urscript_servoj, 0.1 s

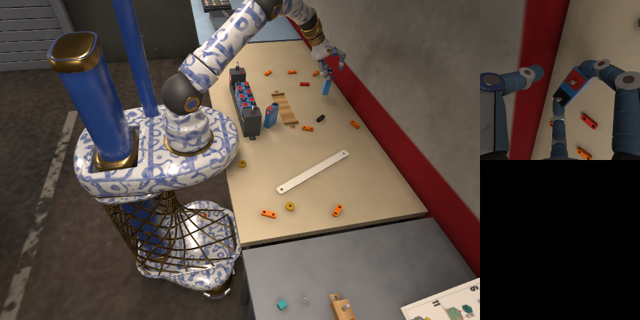R joints -26 52 16 70 -58 50 -92, 680 284 999, 57 -19 -80, -76 25 -60, 55, tips 0 -31 145, 34 17 146, -33 17 146. Torso joints 586. Base. Camera 80 -659 1607, 15 64 -75, 98 -19 3
servoj([-0.4479, 0.8996, 0.2858, 1.2199, -1.0196, 0.8728, -1.6118])
rq_move(156)
set_thumb([0.000, -0.031, 0.145])
set_index([0.034, 0.017, 0.146])
set_middle([-0.033, 0.017, 0.146])
set_torso([0.586])
set_base([0.000, 0.000, 0.0000])

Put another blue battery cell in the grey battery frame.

servoj([-0.5486, 0.8207, 0.2564, 1.2981, -0.9723, 1.0219, -1.4065])
rq_move(182)
set_index([0.025, 0.014, 0.144])
set_middle([-0.024, 0.014, 0.144])
set_base([0.000, 0.000, -0.0001])
